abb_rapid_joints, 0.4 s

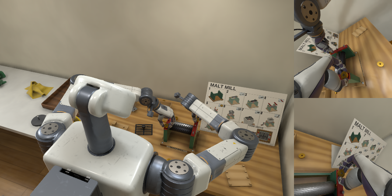R joints 74 35 -84 89 40 -81 85, 655 -187 875, 0 1 -100, 89 -45 0, 17, tips 14 31 124, 24 63 126, 6 62 125, -10 42 56, -22 42 51. L joints 87 23 -104 91 85 -39 2, 550 -39 873, 1 1 -100, -39 92 0, 17, tips 15 -31 124, 24 -63 125, 5 -64 125, -10 -42 56, -22 -42 51. Torso joints 671. Base. Camera -289 -301 1780, 71 31 -63, 38 -92 -3
T_ROB_R: MoveAbsJ [74.1,34.6,-84.2,88.9,40.1,-81.2,84.8], vmax, fine, tool0;
T_ROB_R: g_MoveTo 17.1;
T_ROB_R: Set_thumb [14.1,30.6,124.0];
T_ROB_R: Set_index [23.7,63.4,125.6];
T_ROB_R: Set_middle [5.5,61.9,124.7];
T_ROB_R: Set_ring [-10.5,42.4,55.9];
T_ROB_R: Set_little [-21.9,42.0,50.6];
T_ROB_L: MoveAbsJ [87.2,23.4,-103.6,91.1,85.1,-38.6,2.1], vmax, fine, tool0;
T_ROB_L: g_MoveTo 17.3;
T_ROB_L: Set_thumb [14.9,-31.2,123.7];
T_ROB_L: Set_index [24.1,-63.1,125.3];
T_ROB_L: Set_middle [5.4,-63.9,124.8];
T_ROB_L: Set_ring [-10.0,-41.9,56.2];
T_ROB_L: Set_little [-21.8,-42.0,50.8];
Set_torso [671.1];
Set_base [0.0,0.0,0.0];

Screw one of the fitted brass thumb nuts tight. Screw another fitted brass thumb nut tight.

T_ROB_R: MoveAbsJ [74.4,22.9,-82.1,74.7,41.8,-102.0,110.3], vmax, fine, tool0;
T_ROB_R: g_MoveTo 2.0;
T_ROB_R: Set_thumb [19.1,50.5,118.0];
T_ROB_R: Set_index [22.5,52.1,122.2];
T_ROB_R: Set_middle [5.5,54.2,121.6];
T_ROB_R: Set_ring [-10.7,42.7,55.7];
T_ROB_R: Set_little [-21.4,41.6,50.8];
T_ROB_L: MoveAbsJ [76.3,17.7,-85.6,72.9,107.2,-62.9,-55.6], vmax, fine, tool0;
T_ROB_L: g_MoveTo 2.3;
T_ROB_L: Set_thumb [16.2,-49.2,117.7];
T_ROB_L: Set_index [22.5,-53.7,122.3];
T_ROB_L: Set_middle [5.5,-56.5,121.8];
T_ROB_L: Set_ring [-10.4,-41.4,56.9];
T_ROB_L: Set_little [-21.4,-42.1,50.6];
Set_base [0.0,0.1,0.0];
